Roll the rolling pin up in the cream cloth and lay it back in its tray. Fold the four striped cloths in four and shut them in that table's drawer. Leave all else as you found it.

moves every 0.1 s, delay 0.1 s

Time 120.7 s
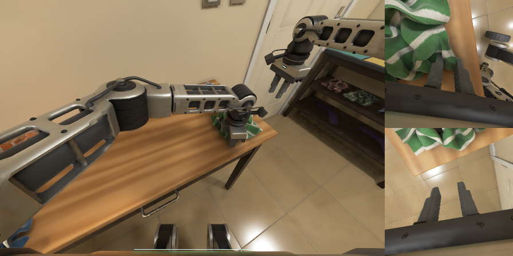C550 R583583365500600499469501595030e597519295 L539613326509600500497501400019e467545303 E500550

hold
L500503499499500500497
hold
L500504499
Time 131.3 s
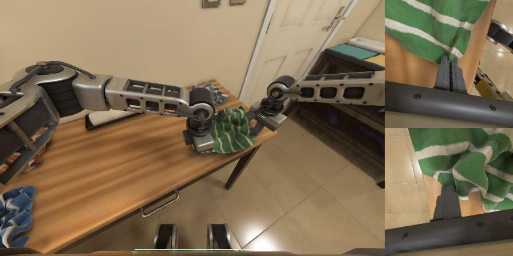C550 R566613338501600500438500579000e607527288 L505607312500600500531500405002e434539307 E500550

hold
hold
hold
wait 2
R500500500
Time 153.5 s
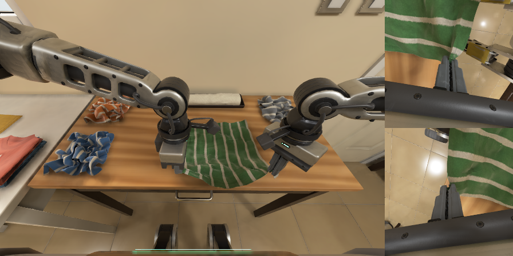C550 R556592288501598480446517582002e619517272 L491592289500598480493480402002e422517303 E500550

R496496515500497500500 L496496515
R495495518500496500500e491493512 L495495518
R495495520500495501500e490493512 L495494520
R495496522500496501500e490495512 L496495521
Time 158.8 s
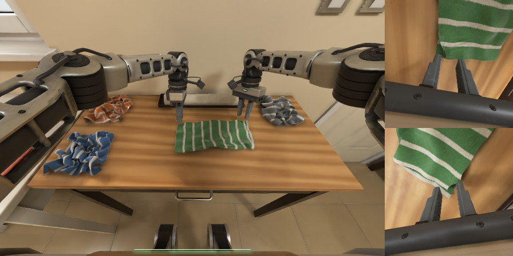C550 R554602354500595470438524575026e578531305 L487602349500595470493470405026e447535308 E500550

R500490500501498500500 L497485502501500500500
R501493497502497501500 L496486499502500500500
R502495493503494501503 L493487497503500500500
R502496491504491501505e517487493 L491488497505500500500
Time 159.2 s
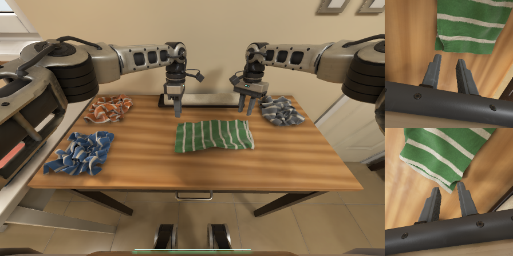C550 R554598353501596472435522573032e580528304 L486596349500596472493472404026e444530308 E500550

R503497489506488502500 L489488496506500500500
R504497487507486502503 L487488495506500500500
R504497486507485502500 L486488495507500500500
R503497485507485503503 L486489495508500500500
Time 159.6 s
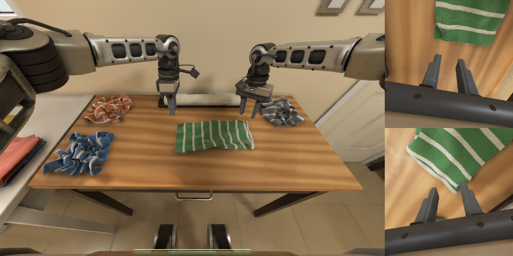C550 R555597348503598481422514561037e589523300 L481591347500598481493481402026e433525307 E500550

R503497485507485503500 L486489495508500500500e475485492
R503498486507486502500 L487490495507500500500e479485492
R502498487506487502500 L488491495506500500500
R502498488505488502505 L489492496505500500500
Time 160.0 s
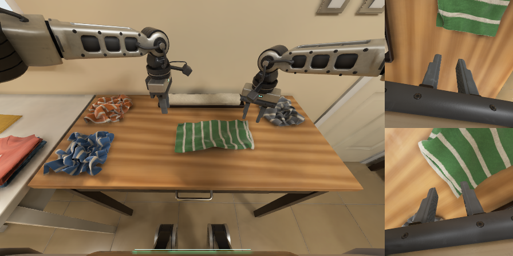C550 R557596341502600493410505543040e599519294 L475586345500600493493493401026e422518304 E500550

R502498491504490502500 L491494497505500500500
R501499493503493501500 L494495498504500500500
R500499496502496500500 L497497499
hold
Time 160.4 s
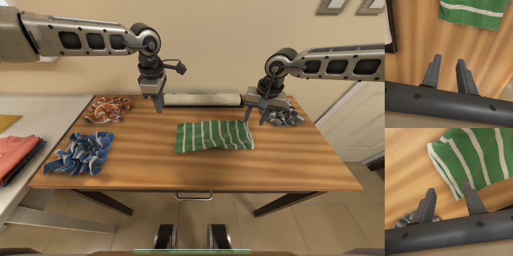C550 R557595338501600499405501530045e605519289 L471583344500600500493500400026e415515301 E500550

L500500500
hold
R500501500
R500504500500498500500
R499508500500497501500
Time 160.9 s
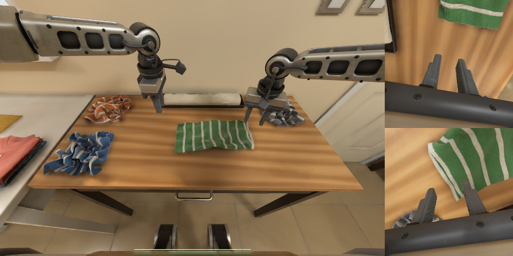C550 R557595338501600500404501529045e605519289 L471583344500600500493500400026e415515301 E500550

R497512500500495501500
R497514500500494500500
R497516499500493500500
R496517499500493501500
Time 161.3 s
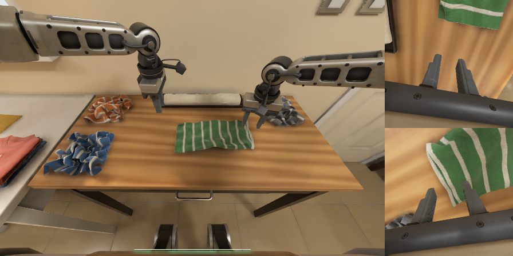C550 R556600338500600500402500522045e604521289 L471583344500600500493500400026e415515301 E500550

R496517500500493501500
R496517500500492501497
R497516500500493500500e495503504
R497514500500494500500e494503505
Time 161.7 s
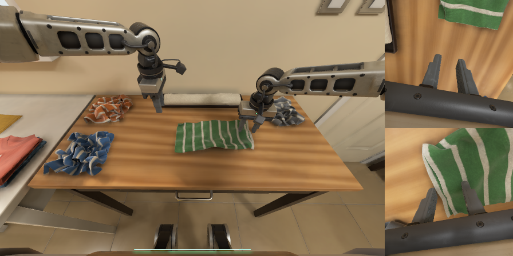C550 R555608337499600499401499510042e603525291 L471583344500600500493500400026e415515301 E500550

R497510500500495500500
R498509499500496501500
hold
hold
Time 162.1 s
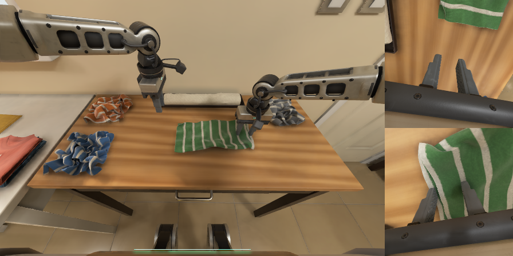C550 R554612337498600499400498503042e601526293 L471583344500600500493500400026e415515301 E500550

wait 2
R500501500
R500503500
R500504500
R500505500
R499505500500500500495
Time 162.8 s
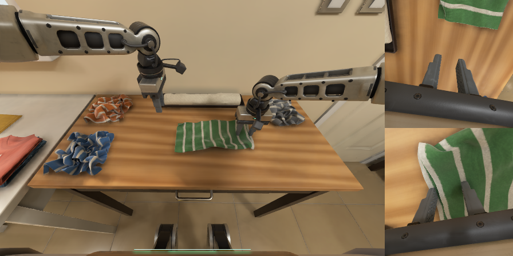C550 R554613337498600499400499503042e601526293 L471583344500600500493500400026e415515301 E500550

R498504500
R498504500500500501490
R497504499
R497504499500500500495
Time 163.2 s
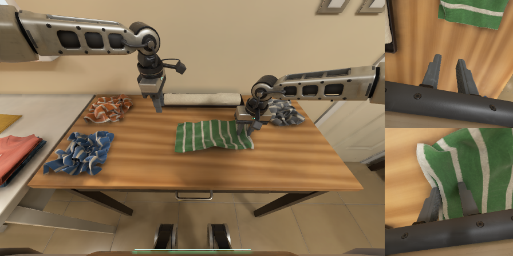C550 R553613338499600500400499504031e601526293 L471583344500600500493500400026e415515301 E500550

R497503499
R497503499499500501494
R497504499
R497503499500500500494
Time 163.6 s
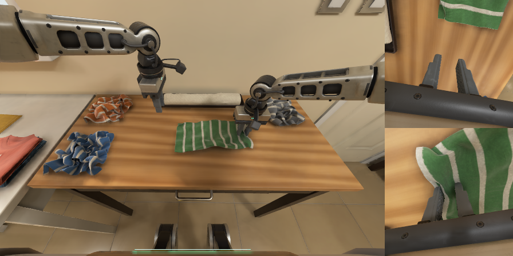C550 R552613338499600500400499504021e600526293 L471583344500600500493500400026e415515301 E500550

R497503499
R497504499499499501495
R497504499
R497503499500500500495
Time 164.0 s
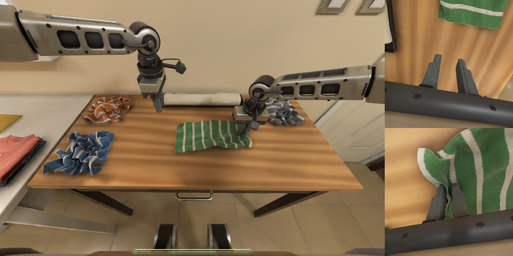C550 R551613338498600499400498503012e600527294 L471583344500600500493500400026e415515301 E500550

R497503499
R497503500500500500494
R497503500499500500494
R497503499499500501495
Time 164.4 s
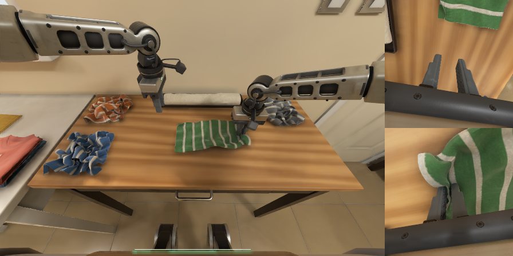C550 R550613338499600500400499503010e599527294 L471583344500600500493500400026e415515301 E500550

hold
R499504499500500500500
hold
hold
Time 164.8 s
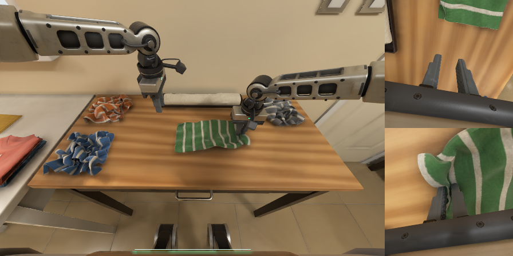C550 R549613338499600500400499504010e599527295 L471583344500600500493500400026e415515301 E500550

hold
R501499498499498500500
R503493496499497500500
R504487496500496500500
R505484495500496499500
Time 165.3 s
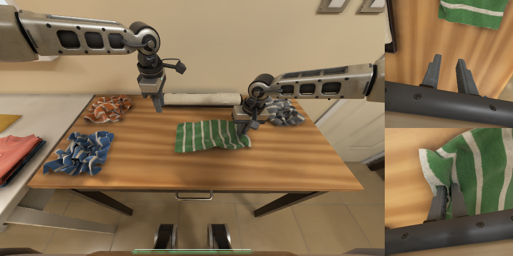C550 R550611336499600499400499501010e600526294 L471583344500600499493499400026e415515300 E500550

R506485494500496499500
R506487493500497499500
R508490490500499499500
R511493488500500499500
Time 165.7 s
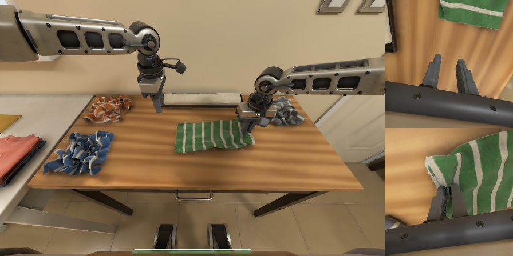C550 R553604333500600500400500495010e603523291 L471583344500600500493500400026e415515300 E500550

R515495484
R517495481500501498500
R520495478
R522496477
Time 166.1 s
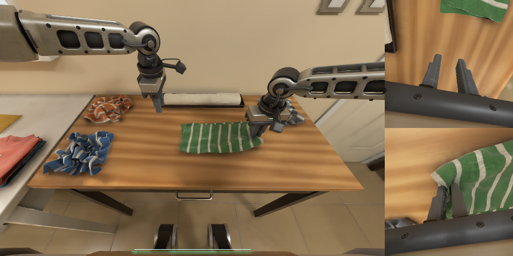C550 R559602326502600500400502496010e610521285 L471583344500600500493500400026e415515300 E500550

R524496477499501499500e519497475
R525496477499502498500
R525496479
R526496481500501499500
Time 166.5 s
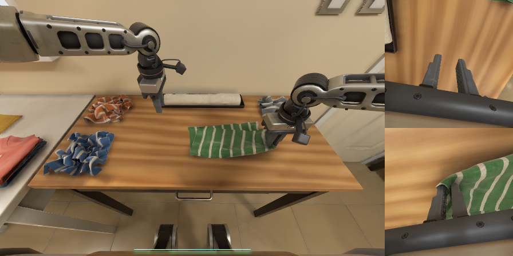C550 R572600315504600499400504498010e621521270 L471583344500600500493500400026e415515301 E500550

R526496486500502499500
R525495490500502499500
R526495494500502498500
R527494496500502498500
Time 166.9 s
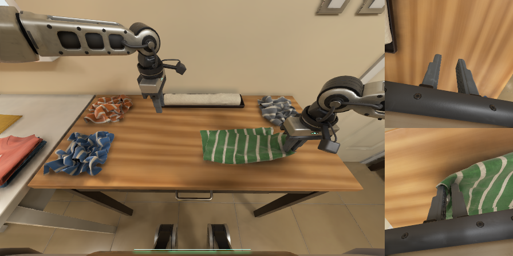C550 R582598310505600499400505501010e625523260 L471583344500600499493499400026e415515301 E500550

R529493497500503499500
R530493498500504499500
R532492498500504499500
R534491498500505499500
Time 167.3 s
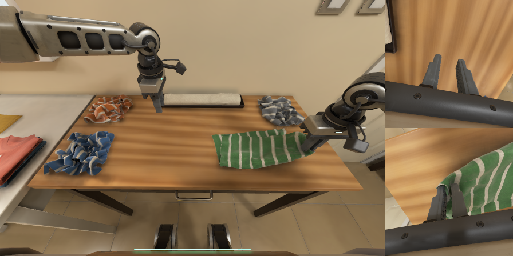C550 R595595309507600499400507506010e628526250 L471583344500600500493500400026e415515301 E500550

R534492498500506499500
R534492498501505498500
R534491498501505498500
R534492498500506499500
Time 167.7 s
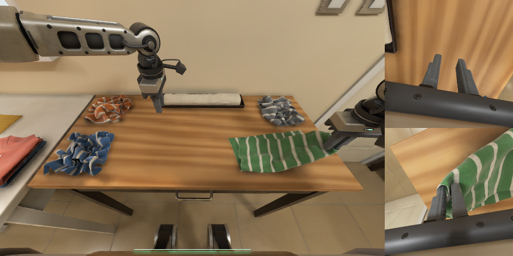C550 R610591308508600500401508513010e630529241 L471583344500600500493500400026e415515300 E500550

R533492499500506499500
R531492499500505499500
R529492499501505499500
R527493499501505499500
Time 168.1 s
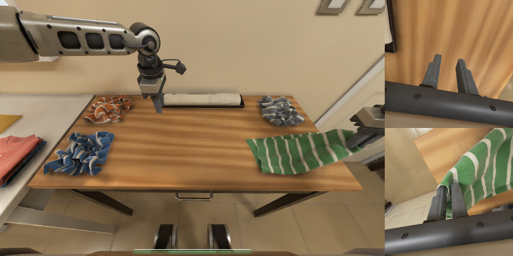C550 R624588307509600499403509522010e630530237 L471583344500600500493500400026e415515301 E500550

R524494499500504498500
R521495499500504499500
R518496499500503499500
R514497499500502499500
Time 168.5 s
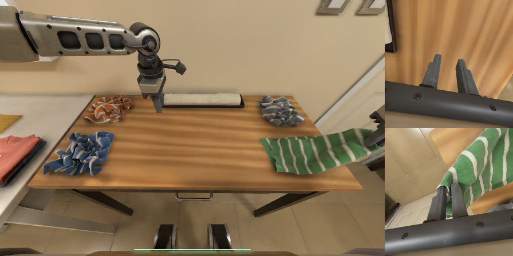C550 R635585307510600499405510528010e630531235 L471583344500600500493500400026e415515301 E500550

R507498500
hold
hold
hold
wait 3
